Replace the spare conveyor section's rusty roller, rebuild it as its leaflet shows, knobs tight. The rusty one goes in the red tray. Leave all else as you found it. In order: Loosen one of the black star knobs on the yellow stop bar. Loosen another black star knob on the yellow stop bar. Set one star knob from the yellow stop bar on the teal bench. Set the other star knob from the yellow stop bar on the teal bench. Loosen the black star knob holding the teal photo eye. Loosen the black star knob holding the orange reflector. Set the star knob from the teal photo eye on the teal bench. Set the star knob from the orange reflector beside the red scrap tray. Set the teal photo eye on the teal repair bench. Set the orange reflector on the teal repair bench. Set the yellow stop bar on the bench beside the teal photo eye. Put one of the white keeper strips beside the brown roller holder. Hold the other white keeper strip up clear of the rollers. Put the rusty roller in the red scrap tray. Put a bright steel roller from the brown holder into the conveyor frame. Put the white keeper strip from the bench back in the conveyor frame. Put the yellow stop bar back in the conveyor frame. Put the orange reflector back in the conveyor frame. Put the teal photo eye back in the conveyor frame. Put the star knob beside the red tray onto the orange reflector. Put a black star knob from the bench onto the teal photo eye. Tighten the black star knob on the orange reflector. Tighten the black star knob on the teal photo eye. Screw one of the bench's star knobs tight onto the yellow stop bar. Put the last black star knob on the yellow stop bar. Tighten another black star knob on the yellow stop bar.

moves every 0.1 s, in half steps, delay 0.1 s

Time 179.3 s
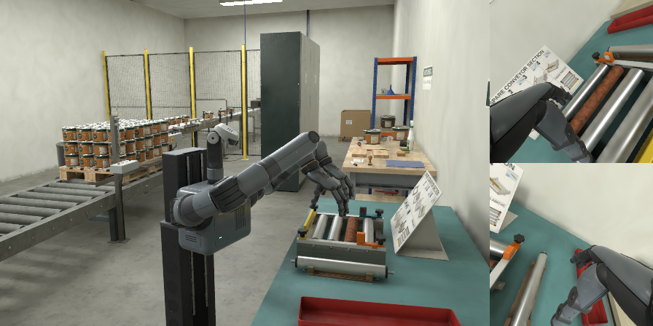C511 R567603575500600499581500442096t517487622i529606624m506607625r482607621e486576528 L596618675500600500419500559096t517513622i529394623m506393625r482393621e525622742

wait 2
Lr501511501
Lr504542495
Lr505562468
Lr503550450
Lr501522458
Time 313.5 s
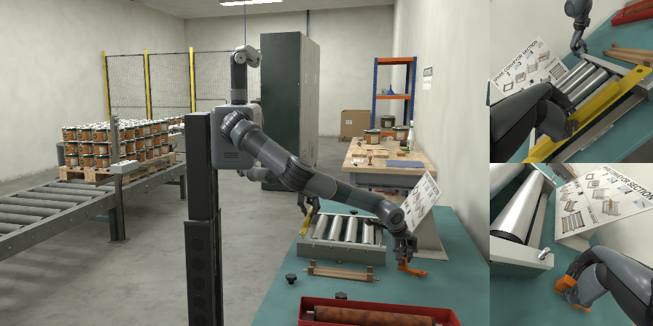C511 R638655589508599493573499569018t517528624i525564625m506563625r487541567e539569560 L564635660503600499407504536006t518462622i525440624m506441623r486457557e497600748

Rt501511497i500496499m500495498r500500499
Rt502524491i499489496m500488494r500500497
Rt504532485i499485494m500483491
Rt503527488i499486495m500485493r500500497
R500496500t503526489i499485495m500485493r500500497 L498500500
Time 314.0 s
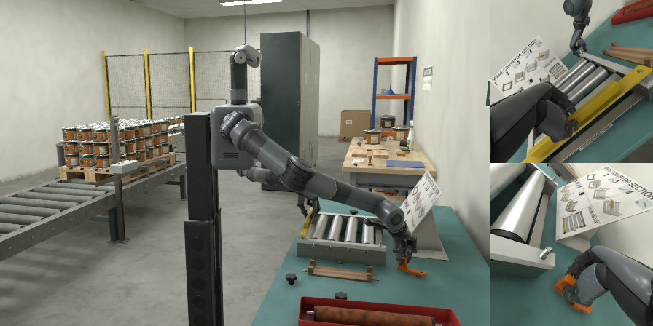C511 R638656589508599493572499569012t517533623i525562624m506561624r487541564e539569560 L564636660504600498407504536006t518462622i525440624m506441623r486457557e497600748

R498482502t502525490i499486495r500500497 L498504500t503472486i499517493m500517491
R492464502502498500500t502523491i499487495m500486494r500500497 L498510500
R484434506502494502500t502521493i499488496m500488495r500500497 L500514500
R474410511502490502500t502518494i499490497e481452451 L500514500t502478490i499513495m500513493
R466400515502484502500t502517494i499491497m500490495r500501498 Lt501492498i500504499m500505498
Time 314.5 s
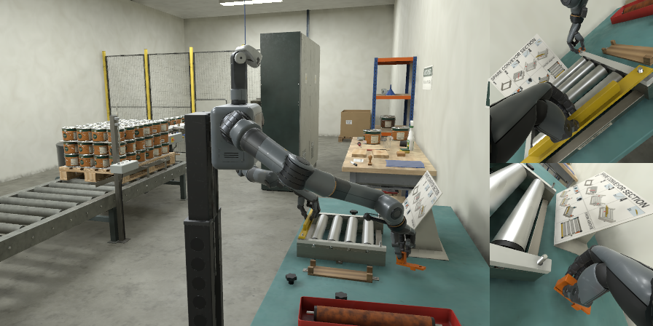C511 R636645590508600494570499571012t517532623i525562624m506561624r487541559e536563552 L564639660503600498407504536006t517462622i525440624m506441623r486457557e496600749

R455408519502480504500t501516495i499492497m500491496r500501498 L498502500t500501500i500499500m500499500
R437432528504472506500t501514496i499493498m500492497 Lt500501500i500499500m500499500
R419460536504464508500t501515495r500501499 Lt500501500i500498500m500498500
R405480543504458510500t501516495 Lt500502500i500498500m500498500
R405490543504456510500m500491496e475486481 Lt500507500i500495500m500495500r500501501
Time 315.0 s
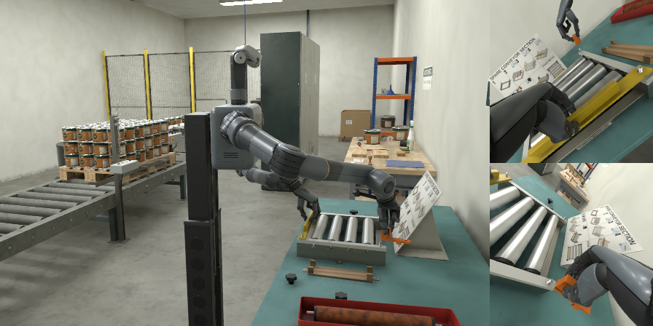C511 R619627597505600498551499586013t517532623i525562624m506561625r487542557e527554542 L564639660504600498407504536011t517465622i525437624m506438624r486457557e496600749

R423502534504464510500 Lt500508500i500495500m500495500r500501505
R449508524502476508500 Lt500506501i500497500r500503507
R474512513 Li500500501r500502507
R492510504 Lm500500501
R498506502 Li500501500r500500503
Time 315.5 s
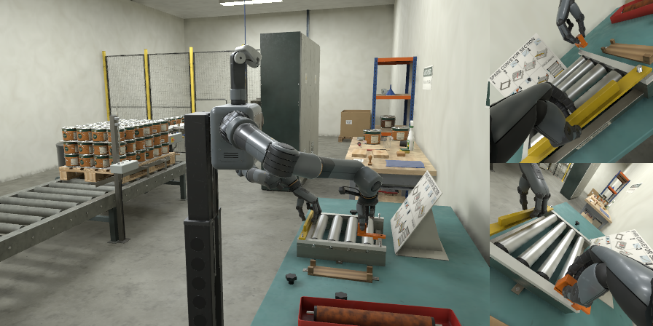C511 R604628603500600500530500595013t517532623i525562624m506561625r486542557e525554541 L564640660504600498407504536024t517473623i525432625m506433624r487460564e496600749

R500504502 Lt500501500
hold
R500500500
hold
hold
L500484500
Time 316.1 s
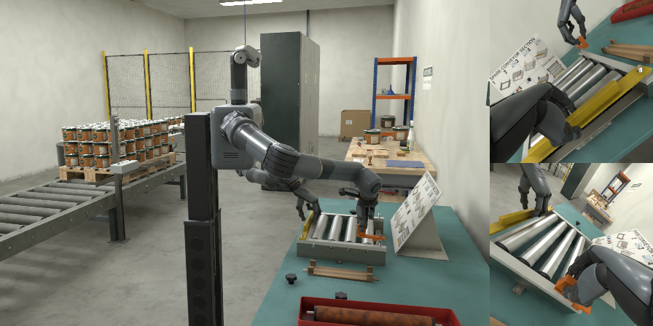C511 R604629604500600500530500595013t517532623i525562624m506561625r486542557e525554541 L564639660504600498407504536024t517474623i525433625m506433625r487460567e496600749

L504470504500502500500
L516460514500508500500e525492517
L535458525502514500500t500503500i500496500m500496500e539484531
L557470540502522500500t500504500i500495500m500495500e551472544
L574488552504530500500
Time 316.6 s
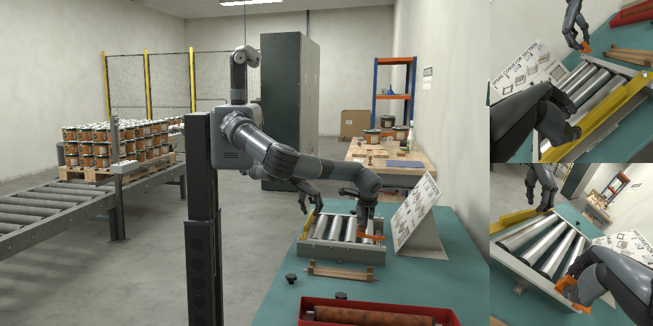C511 R604629603500600500530500595013t517532623i525562624m506561625r486542557e525554541 L569631664504600499410504543028t517475623i526431625m506431625r487460567e504597754

L582500558504536498500
L584506560504536498500
L584510560504536498500
L584514560504536498500
L584514560502536498500
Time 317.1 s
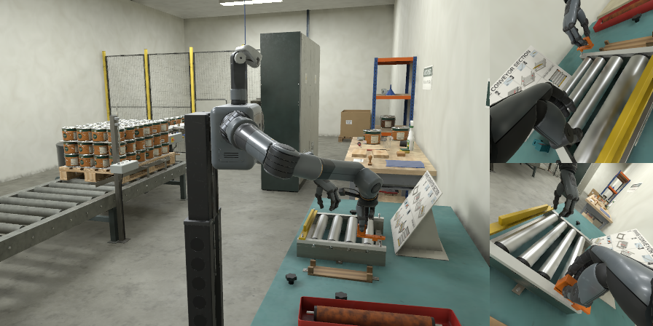C511 R604629604500600500530500595013t517532623i525562624m506561625r486542557e525554541 L589632678505600502427502568033t517478623i526428625m506428625r487460567e517584767

L586516561502536498500
L586516561502536498500
L584516562504536498500
L582518560504534498500
L580522558502534498500
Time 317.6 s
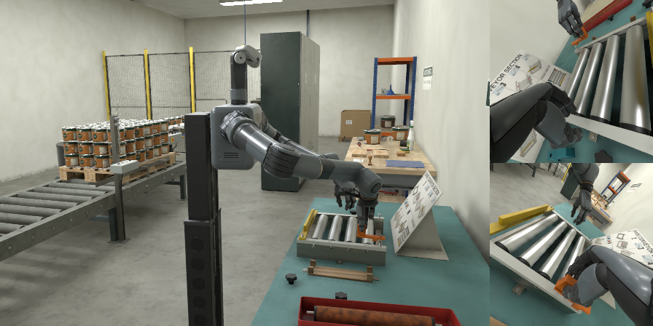C511 R604629604500600500530500595013t517532623i525562624m506561625r486542557e525554541 L614637696508600503456501590033t517478623i526428625m506428625r487460567e538565772

L570530550502532498500
L557536542502526498500
L537536527500518498500
L520526515500510498500
L506514506
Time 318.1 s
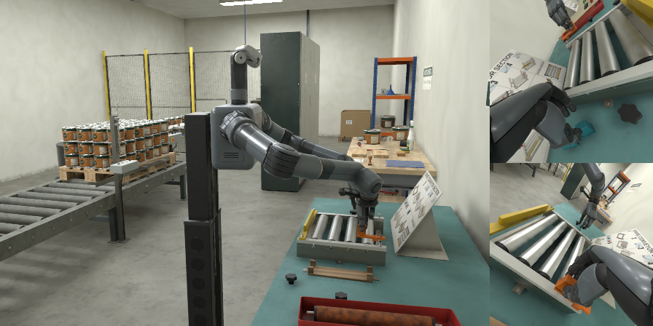C511 R605629604500600500530500595013t517532623i525562624m506561625r486542557e525554541 L630645706510599501478501598033t517478623i526428625m506428625r487460567e547568765

L500504500502502500500
hold
hold
Rt502515495i499492497 L500504500
L498510502
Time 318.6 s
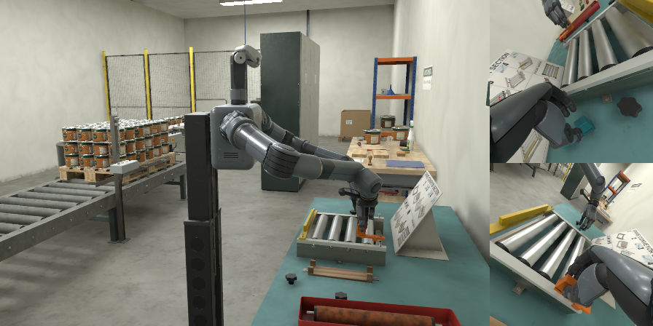C511 R604629604500600500530500595013t517532623i525562624m506561625r486542557e525554541 L630646707511599502480500598033t517478623i526428625m506428625r487460567e547568764

L498518500
Rt502517495 L498524498502502500500
Rt502519494i499491497m500490496 L498530498
L500530500t500498500i500502500m500503500
L500524500t500492500i499508500m500509500
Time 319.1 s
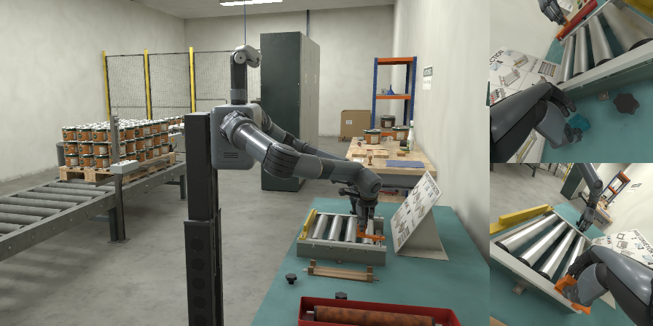C511 R604629604500600500530500595013t517532623i525561624m506560625r486542557e525554541 L630652707510599503480499598033t517478623i526428625m506428625r487460567e548571761

Rt502518494 L498514500t500497500i500503500m500503499
Lt500490498i500505499m500505498r500500499
Lt499500500i500502500m500503500r500500501
Rt502517495m500491496 L500500500t500499501i500504501r500500501
Ri499492498 Lt500500501m500504500
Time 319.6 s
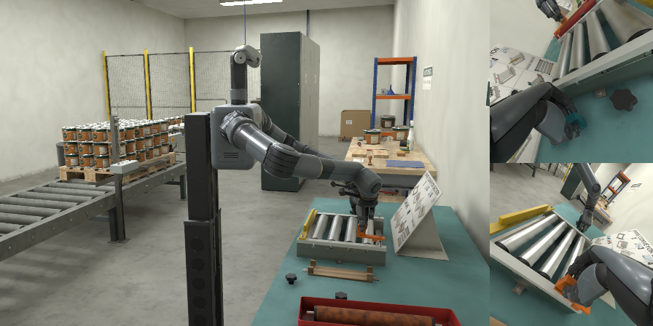C511 R604629604500600500530500595013t517532623i525561624m506560625r486542557e525554541 L630655707511599503480499598018t517470623i525435624m506436624r487460567e548572761

Rt502516495 Lt500497501i500504500m500503500
Lt501493498i500505498m500503498r500500499
Rt501514495i499493497m500492496 L500498500t502479493i499511496m500509496r500500497
Rt501513496m500493497 L500486498t503471487i499515494m500513493
Ri500494498 L500470494500504502500t503474490i499514495m500512495r500500497
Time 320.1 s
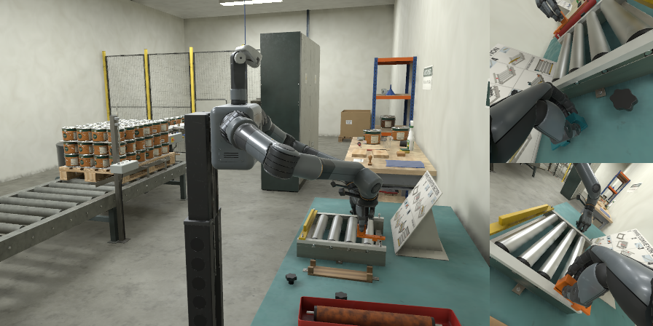C511 R604629604500600500530500595013t517531623i525561624m506560624r486542557e525554541 L630655707510599503480499598013t517468623i525439624m506439624r487460565e548572761

Rt501517495i499492498m500492496 L500444484500512502500i499515495m500513495r500500497
Rt502520493i499491497m500490495 L499420470498520504500r500500497
L501408456498528506500t503477491i499513495m500512495r500500497
Rt501518494 L500408448498536508500t503480493i499511496m500510496r500500497
Rm500491496 L500424438500542510500t502484495i499509497m500508497
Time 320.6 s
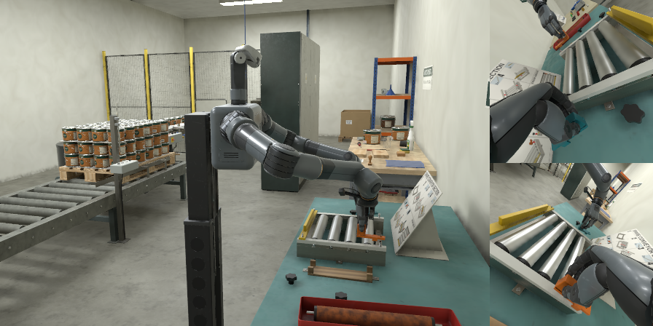C511 R604629604500600500530500595012t517532623i525561624m506560624r486542557e525554541 L630639701508600501494500600012t516468623i525439625m506439624r487460561e551567762

L500444434500542510500t502486496i499508498r500499497
L498474442500536510500t502487496m500507497
L499496460500526506500t502488497i499507498
L497506480500514504500t501489497m500505498r500499499
L500506496t501490497i500506498
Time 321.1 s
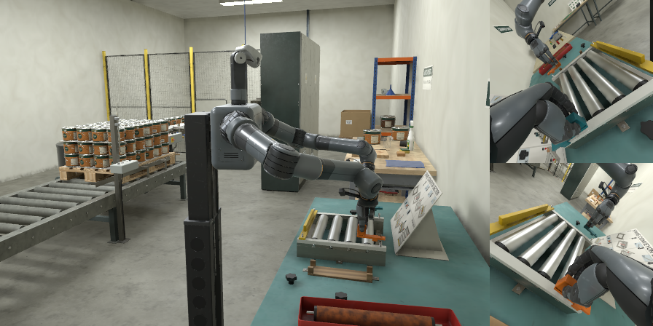C511 R605629603500600500530500595013t517532623i525561624m506560624r486542557e525554541 L629628686500600500528500596013t517469623i525439625m506439624r487459557e563565749

L498506500t501490497r500498499
Lt501491497i500505498m500504498
L500502500t501489497i500506498m500505498
Lt501486496i499507498m500506497
Lt502482494i499509497m500508496
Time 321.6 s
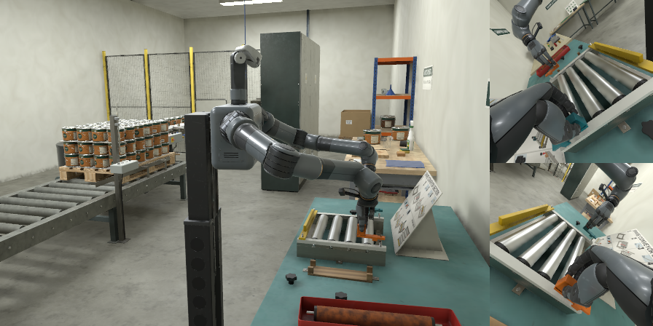C511 R604629604500600500530500595013t517532623i525561624m506560624r486542557e525554541 L629629686500600500529501596014t517469623i525439625m506439624r486457556e563566749

Lt502481494i499510497
R500500502500498500500 Lt502482494
L498500500500500498500
R500502502500496498500 L498502498500502496500
R498506504502494498500 L496504496500502494500
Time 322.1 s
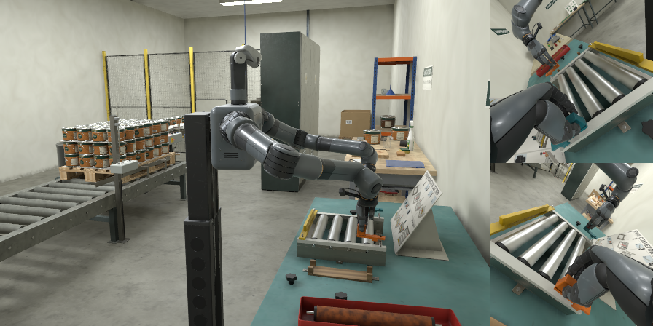C511 R605629604500600500529500596013t517532623i525561624m506560624r486542557e525555541 L629629686501600500529500596013t517469623i525439625m506439624r486457556e563566749

R498508504502492498500 L496508496500502494500
R500510502 L496510498500502496500
R500512502 L498512498500502498500t502483495i499509497
R500514502500498500500 L500514498
R500514502 L500514500
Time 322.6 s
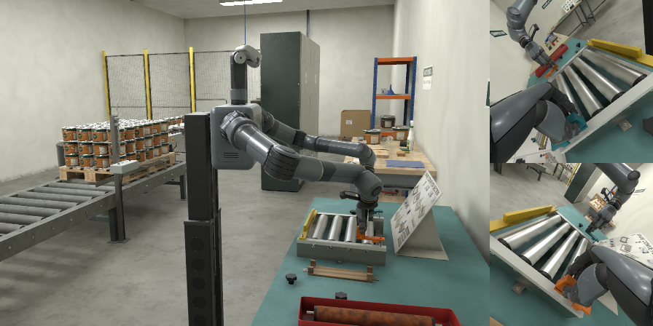C511 R604632605501600501525498597013t517532623i525561624m506560624r486542557e526557543 L629632685504600499531499595013t517469623i525439625m506439624r486457556e562567749

R500512500 L500512500
R500508500 L500508500t501485495i499508497m500507497
R500504500 Lm500506498
hold
Lt501484495m500507498
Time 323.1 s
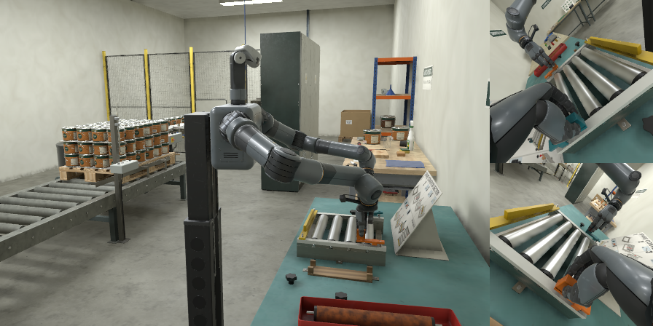C511 R604634605501600501524498597013t517532623i525561624m506560624r486542557e526558543 L628634685504600499531499595013t517469623i525439625m506439624r486457556e562568749

Lt501482494i499510497m500508497
L502500500
R500502498 L504490500500500504500
R500506498 L504480500502502510500
R502510498500502500500 L504476500502502512500t502484495i499509497
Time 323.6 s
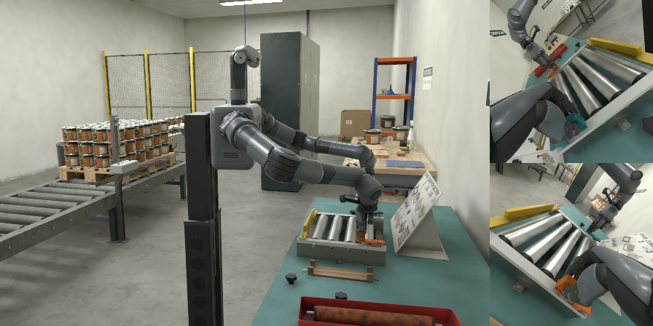C511 R604634605501600501524499597013t517532623i525561624m506560624r486542557e526558543 L629632685503600500531500595013t516468623i525439625m506439624r486457556e562568749

R500514498 L502476498502500512500
R498512500 L500486500502500508500
R498510500t501513496i500494498m500493497 L498498500t502485495i499508497m500507497
Rt500505499i500498499m500498499
Rt500499500i500501500m500501500 L500502500
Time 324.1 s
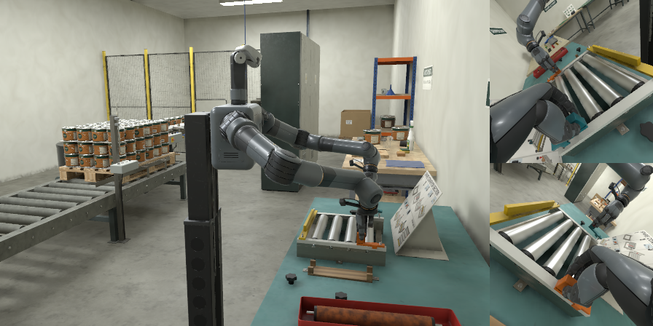C511 R604637604501600501525498597013t517531623i525561624m506561624r486542557e526559544 L629629685495600501532500595013t517469623i525439625m506439624r486457556e565566746

Rt500499500i500501500m500501500
Rt500498500i500502500m500502500 Lt502483495i499509497m500508497
R500502500t500498500i500502500m500502500
Rt500495500i501506500m500507500r500499502 Lm500508496
Rr500499505
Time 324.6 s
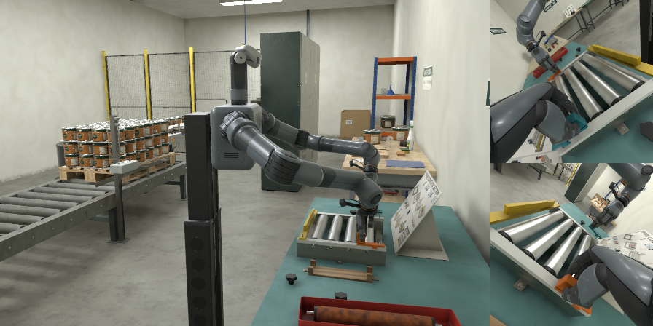C511 R605638604501600501525499597021t517527623i525565624m506565624r487542557e526560544 L629629685495600501532500595013t517468623i525439625m506439624r486457556e565566745

Rr500498506
Rr500499506 L500500500
R500488500r500499505 L500500500500500498500
R500470498 L498500500498498496500
R492456484500492500500t500494500i501506501m500506500 L498502502498496494500e492496516
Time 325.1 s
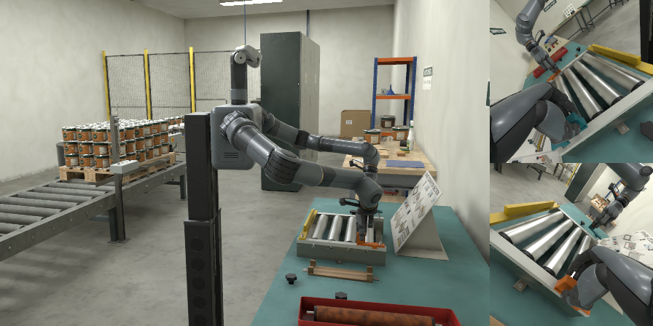C511 R605635604501600501525498597028t517524623i526569624m506569625r487540566e526558543 L629629685497600501531500595013t517469623i525439625m506439624r486457556e565566746

R479454461500482500500t500490500i501510501m500510500e483468480 L498504502498496490500
R468468435502472500500e477470479 L498506500498498490500
R459488415502464500500 L496510500498498494500
R455510403500458502500 L498512500
R455524401500458502500 L500514498
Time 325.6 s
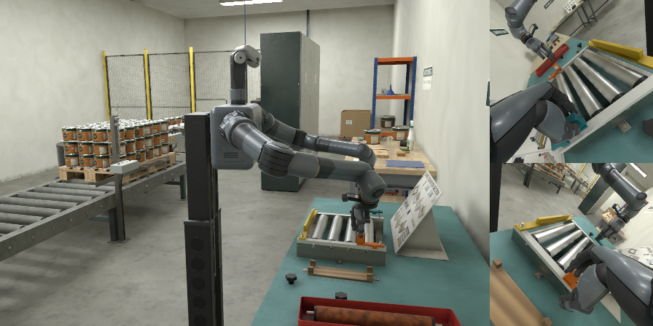C511 R596629586502600501498499600048t517515623i526579625m506579625r487540566e520553538 L628632685503600499529500596013t517469623i525439625m506439624r486457556e562566750

R455534403500458502500 L502514498
R455538405500458502500 L500510500
R453542405500460502500e498508502 L500504502
R453542405498460500500e502504502
R455540405498458500500
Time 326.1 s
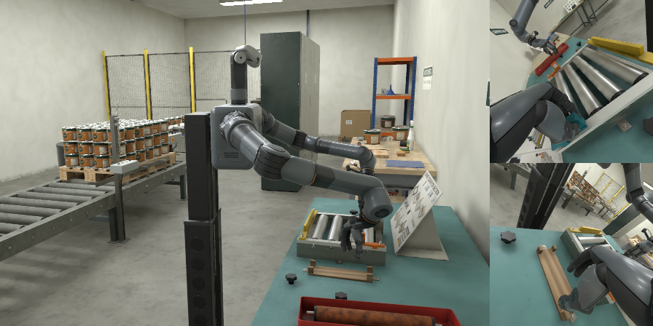C511 R584639561501600502461499592048t517515623i526579625m506579625r487540566e518554538 L629634685503600499529500596013t517469623i525439625m506439624r486457556e563567749

R455540405498458500500
R453542405498460500500
R455542407498460500500
R462538421498466500500
R472530443498476502500
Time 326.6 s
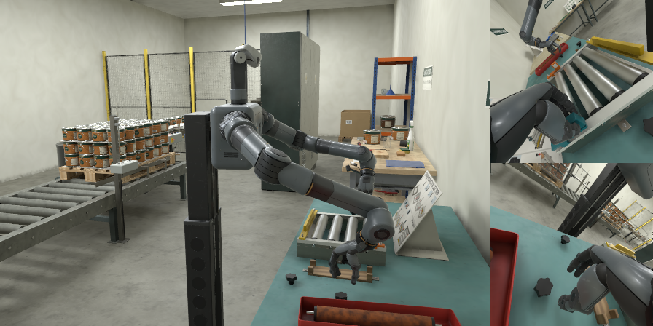C511 R573649539501600502433499574048t517515623i526579625m506579625r487540566e518558539 L629634685503600499529500596013t517469623i525439625m506439624r486457556e562567749

R483518466496486502500
R494508488
R498502498498498500500
hold
hold
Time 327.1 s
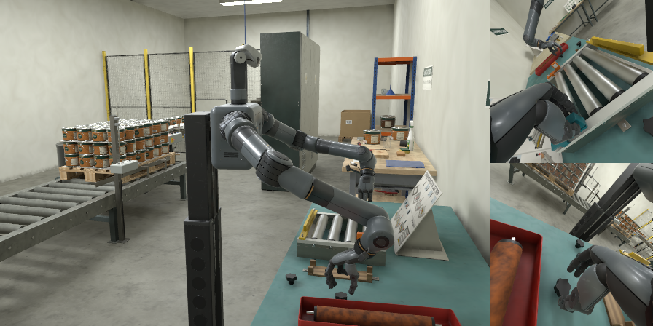C511 R570652533500600500426500568048t517515623i526579625m506579625r487540566e519560540 L629634685503600499529500596013t517469623i525439625m506439624r486457556e562567749

R500506498 L500502500
R500512498 L500504500
R500522500 L498510502
R502528500t500504500i500497500m500497500 L498514502
R500526500500498500500t500506500i499494500m500492500e514510512 L498514500500498498500
R500516500t500506500m500493500 L500510500t502488496i500506498m500506498
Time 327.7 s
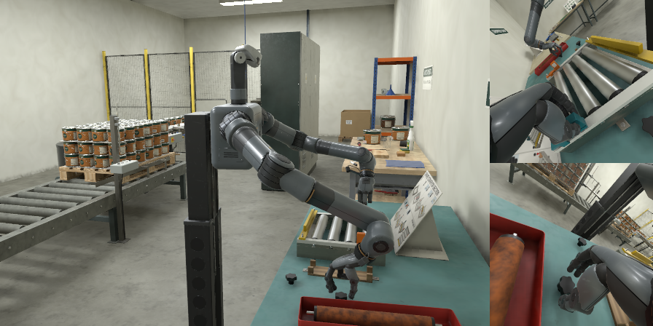C511 R570657533500600500426499568044t517517623i526577625m506577625r487540566e522563543 L629636685503600499529500596013t517469623i525439625m506439624r486457556e562568748

R500508500t500504500i499494500m500495500 L500504500500500500500t501496499i500502499m500502499
Rt500504500i500495500m500496500 Lt500501500i500499500m500499500
Lt500501500i500499500m500499500
Rt501506499i500495499m500497499 Lt500501500i500498500m500498500
Rt502521495i499488497m500491497r500501498 Lt500502500i500498500m500498500
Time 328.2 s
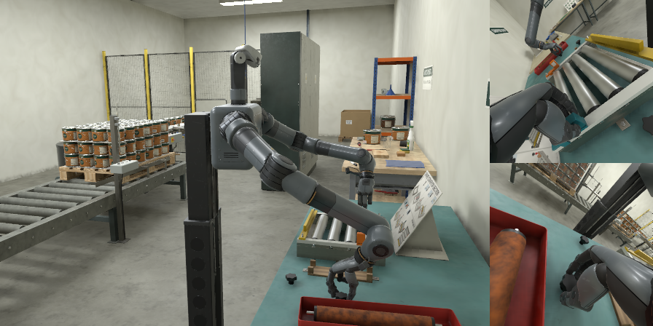C511 R570659533500600501426499567033t517521624i526571625m506570625r487540566e523564544 L629637685503600499529500596017t516471623i525438625m506438624r486457556e562569748

Rt503533489i499482495m500485494r500500497 Lt500505500i501493500m500494500r500501502
Rt503531490i499483495r500500497 Lt500506500r500502505
Rt503528491m500486495r500500497 Lt500503500m500496500r500503506
Rt503524493i499485496m500487496r500500497 L500500502r500502507
Rt503520495i499488497m500490497r500500497 Lm500499500r500501505
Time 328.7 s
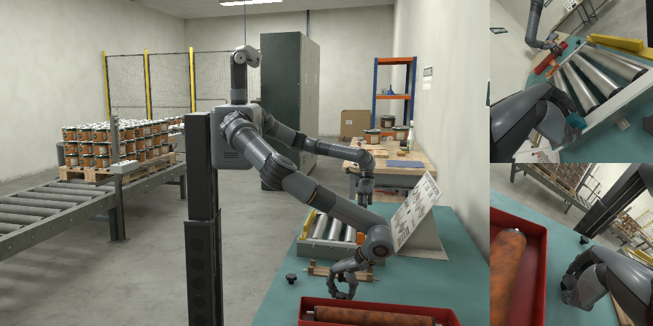C511 R570659533500600500426499567029t516523623i526569625m506569624r487540562e523564544 L629637685503600499529500596029t516476623i526431625m506431624r487460563e562569748

Rt503515497i499490498m500492498r500500497
Rt502511498i499492499m500494499 Lr500500502
Rt502508499i499494499m500496499r500501498
Rt501506499i500495499m500497499
R500498500t501504499i500496499m500498499r500502499 L500498500
R506492506500502500500i500497499m500499499r500501501 L500484500
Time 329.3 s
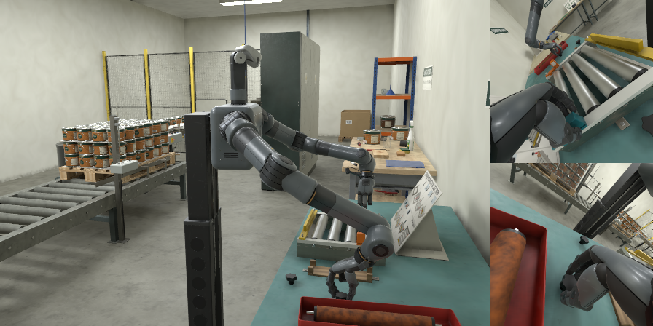C511 R570659533500600501426499567031t517521624i526569625m506569625r487541558e523563543 L629637685503600499529500596029t516476623i526431625m506431624r487460567e562569748

R515484518500506500500t500506499r500500502 L500468504
R531472541500512500500t501511498i500495499m500497499 L501456518500494500500
R546464565500516500500t501516497i499492498m500494498 L503454540500488500500t500503500i500497500m500497500
R558460578500520500500t502522494i499488497m500490497r500500499 L504472566500482502500t500509500i501491500m500491500
R563458582500522500500t502521495r500501498 L509494588500478502500t500509500i501491500m500491500
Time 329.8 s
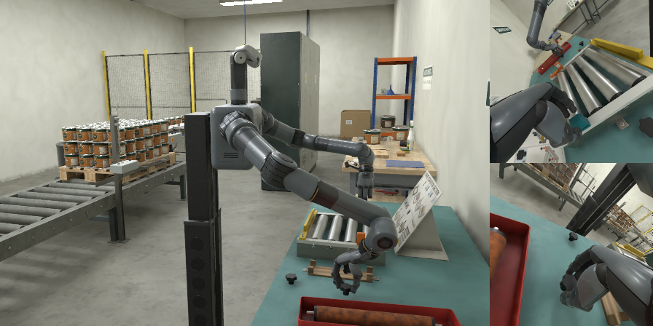C511 R578653543500600500433500574030t517522623i526569625m506569624r487542560e524561544 L629628691503600499523500597032t516477623i526429625m506429624r487460567e559564755

R563460584500522500500t502520495m500491497e524490511 L509518598500474502500
R563460584500522500500t502518496i499489498r500501498e528488513 L509534598500474502500
R563460582500522500500t502517496i499490498m500492498e531494517 L509546594500474502500
R563460582502522500500t502515497i499491498m500493498e531494519 L509550590500476502500
R563460582502522500500t501513497i499492498m500494498 L507554592500476502500
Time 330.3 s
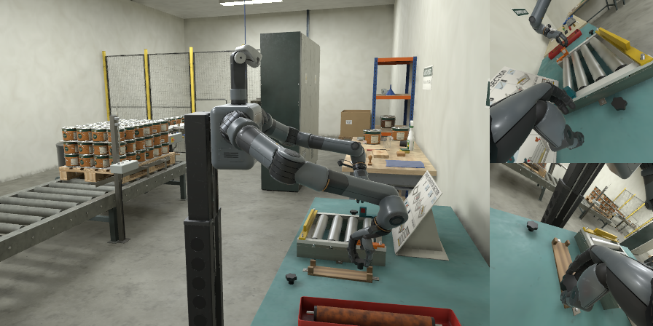C511 R594643563500600500448500585030t517523623i526569625m506569624r486543557e530560546 L631634714501600500502500600048t516485623i526421625m506421624r487460567e553564762

R562460580500522500500t501511498i499493498m500495498 L509554592500476500500e488508504
R565462582500522498500t501510498i500494498 L507552586500476500500e494508500
R563468584500522498500t501510498m500496499 L506546578500478500500
R563480582500522500500t501512498i500493499m500495499 L504536556500484502500
R560492576500522500500t502516496i499491498m500494498 L503524534500490500500
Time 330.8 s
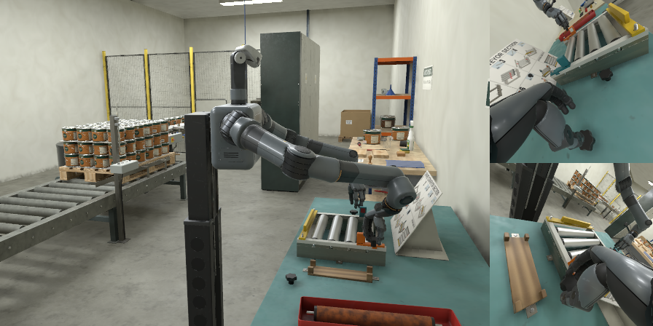C511 R612632587500600500469500595031t516522623i526569625m506569624r486543557e542558557 L634649739500600499478501598048t516485623i526421625m506421624r487460567e551568761

R546502557500516498500t502518496m500493498 L502512516
R527506535500510498500t502516497
R510506516t502515497 L498498498502500500500
R502502504t502514497i499492498
Rt502513497m500494498
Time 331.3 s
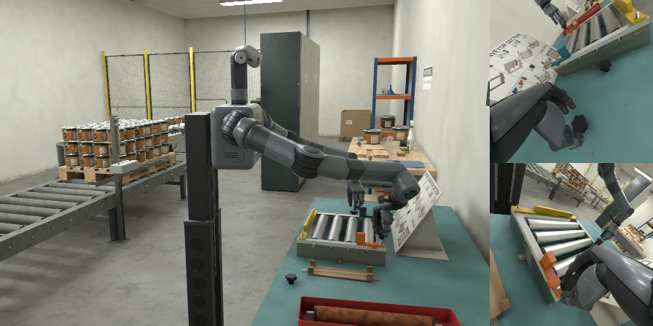C511 R621633599500600500479500598030t517522623i526569625m506569624r486543557e547560563 L634651742500600500475501597048t516485623i526421625m506421624r487460567e551568761

Ri499493498m500495498
Rt501512498
Rt501513497 L500506502
Rt501516496i499491498m500493498 L500512502
Rt502518496 L498520500
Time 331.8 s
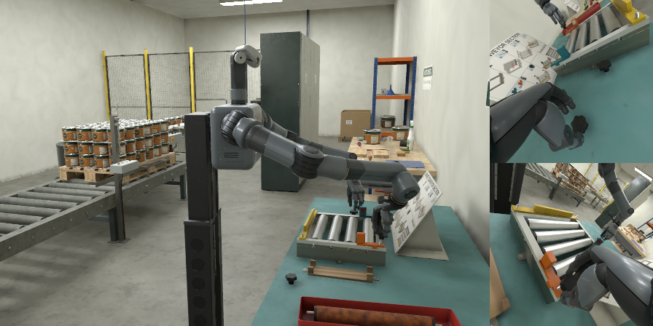C511 R621633598500600500479500598030t517522623i526569625m506569624r486543557e547560563 L634652742500600500475500597048t516485623i526421625m506421624r487460567e551569761

Rt502519496i499490498m500492498 L498526500500498500500t501497500i500503500m500502500
Rt502518496 L498524498t501494500i499508500m500508500
Rt502517496 L500516500i499510500m500510500
Rt502515497i499491498m500493498 L500508500t500496500i500505500m500505500
Rt501513497i499492498m500494498 Lt500497500i500503500m500504500
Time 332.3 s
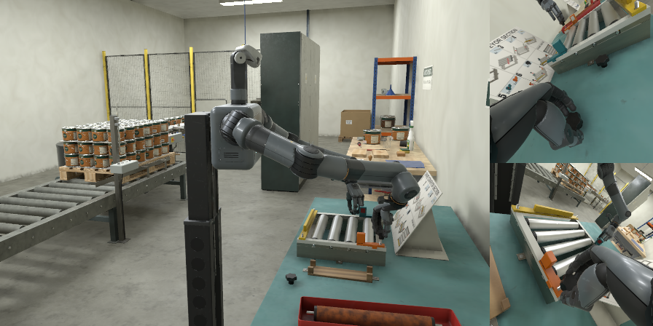C511 R621633598500600500479500598030t517523623i526569625m506569625r486543557e547560563 L634657742500600499474501597035t517480623i526429625m506429624r487460567e552571758

Rt501512497 Lt500501500i500501500m500501500
Rt501511498i500493499m500495499 Lt501486497i499508498m500507498r500500499
Lt503471491i499515496m500513495r500500497
Rt502514497m500494498 Lt504462486i499519494m500518493
Rt501512498m500495498 L500498500t502472491i499512496m500515494r500500497
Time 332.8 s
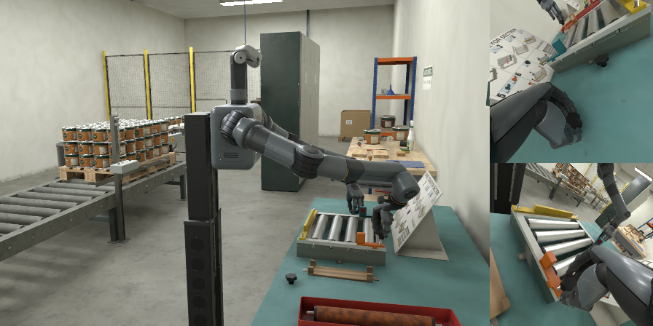C511 R621633598500600500479500598030t516522623i526569625m506569625r486543557e547560563 L634657742500600500474500597026t518475622i525435624m506431624r487460565e552571758

Rt501510498i500494498 L502492494500494500500t501479494i499510497m500514495r500500497
Rm500496499 L505482482500482500500t501486497i499507499m500510498r500500497
Rt501509499 L509470462500462500500t501490498i500504499m500508498r500500497
Rt501513498i500493499m500495499 L514458442502444500500t501493499i500502500m500506499r500500497e461468549
Rt502516497i499492499m500493498 L514456432500438500500t501494499i500501500m500505498
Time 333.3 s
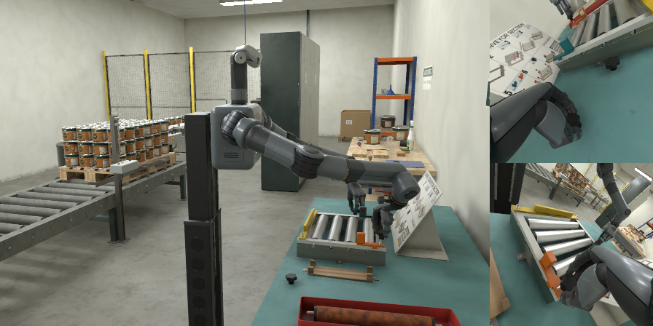C511 R621633598500600500479500598031t516522623i526569625m506569625r486543557e547560563 L635654738500600500461500592027t517476623i525435624m506431625r487460560e548570762

L512460432498440498500t500495499r500499498
Rt501513497i500492498m500494498 L512466432498442498500t500496500i500501500m500504499e478504513
Rt501509498i500494498m500496498 L512466428498442500500t500497500i500500499m500503499r500498500e474546493
Rt501507499i500495499m500497499 L514462428498438500500i500499500r500499501e479566475
Rt501507499i500496499r500500501 L516458427500432498500t500498499r500500502
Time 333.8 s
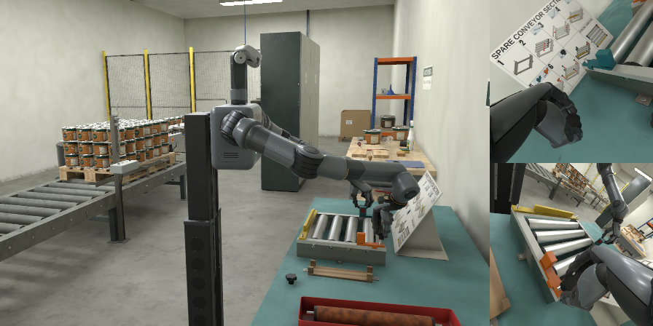C511 R621633598500600500479500598031t516522624i526569625m506569624r486543557e547560563 L638643717499600499415499553029t517478624i525434624m506431625r487458558e541572766

Rt501510498i500495499m500496499 L520452417502422498500t500496499m500504499
Rt501512498i500494499m500495499 L521452407502414498500t500494499i500503500
Rm500495498 L523456403502412498500t500491498i500504499m500506498r500499499
Ri500493498r500500499 L523470405502414500500t500490498i500505499r500499498
Rt501511498 L519486411502418502500t500491498i500503499e562524372
